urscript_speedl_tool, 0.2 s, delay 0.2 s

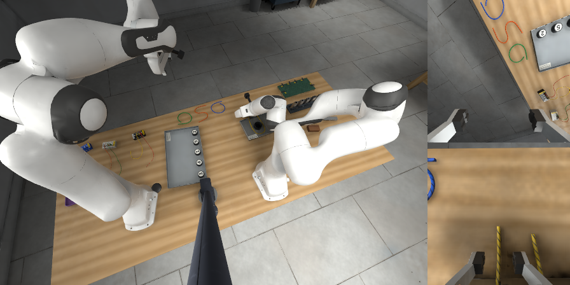R 222 857 624, -16 88 44, 94 0 33, 36. L -235 548 683, 8 100 5, -17 7 -98, 80. Camera 891, 0 91 42, 100 0 0

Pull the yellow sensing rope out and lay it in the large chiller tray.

speedl(in_tool([-0.002, 0.000, 0.015, 0.00, 0.00, 0.00]), a=5) # right
rq_move(254) # right
speedl(in_tool([-0.002, 0.000, 0.000, 0.00, 0.00, 0.00]), a=5) # left
rq_move(0) # left
